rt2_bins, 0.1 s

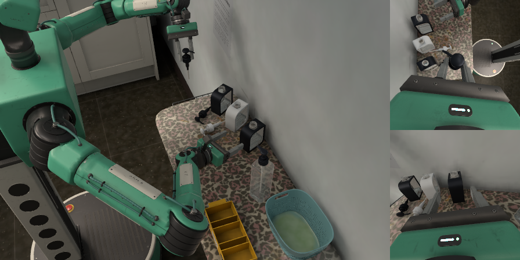R 620 -154 837, 92 35 -18, 35 -94 -1, 76. L 565 147 1019, -10 -58 -81, -98 19 -1, 31. Base. Camera 235 -1018 1882, 19 67 -72, 94 -34 -6

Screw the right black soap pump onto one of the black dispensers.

0 131 131 127 128 129 127 79 128 131 130 125 130 130 255 128 128 128
